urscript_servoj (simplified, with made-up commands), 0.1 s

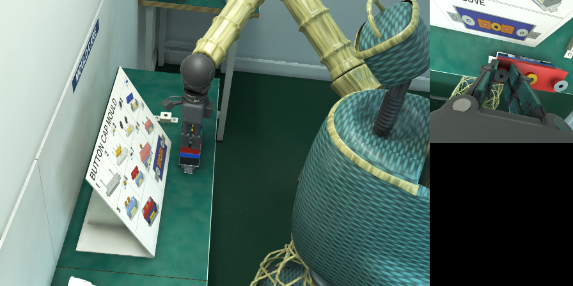R joints 123 25 76 122 -64 -76 -108, 517 56 104, -1 0 -100, 29 -96 0, 24. Torso joints 434. Camera 86 1070 1099, 25 -70 -67, -90 -42 10
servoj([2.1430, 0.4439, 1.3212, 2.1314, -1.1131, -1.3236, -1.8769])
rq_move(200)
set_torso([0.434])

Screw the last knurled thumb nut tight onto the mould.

servoj([2.2013, 0.4281, 1.2616, 2.1300, -1.0780, -1.2699, -1.4985])
rq_move(211)
